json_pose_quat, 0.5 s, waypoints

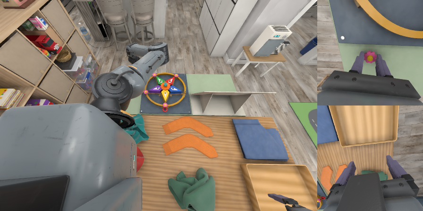R 628 -159 221, 14 2 -99, -2 -100 -2, 94. L 31 736 28, 0 1 -100, -23 -97 -1, 35. Base. Head 86 63. Camera 164 63 782, 3 45 -89, 100 -7 0
{"right": {"position": [0.628, -0.159, 0.221], "rotation": [0.009, -0.997, 0.011, -0.072], "gripper": 0.094}, "left": {"position": [0.031, 0.736, 0.028], "rotation": [0.003, -0.993, 0.116, 0.000], "gripper": 0.035}, "base": [0.000, 0.000, 0.000], "head": [1.499, 1.099]}

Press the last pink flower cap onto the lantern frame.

{"right": {"position": [0.628, -0.159, 0.222]}, "left": {"position": [0.065, 0.719, 0.101], "gripper": 0.025}}
